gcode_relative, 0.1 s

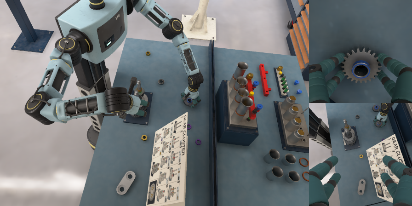R 421 -290 1356, -10 50 -86, 98 19 -1, 79, tips 19 -48 131, 19 48 131, -19 48 131, -19 -48 131. L 524 169 878, 0 0 -100, -97 23 0, 55, tips 19 36 131, 19 -35 131, -19 -37 131, -19 39 131. Base. Camera 712 -687 2113, -25 49 -83, 87 50 3

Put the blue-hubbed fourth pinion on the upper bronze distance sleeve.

T1 G91 G1 X0.0 Y0.0 Z0.0 A0.0 B0.0 C0.0 S79.6
T2 G91 G1 X-7.1 Y-3.9 Z18.3 A0.0 B0.0 C0.0 S40.3
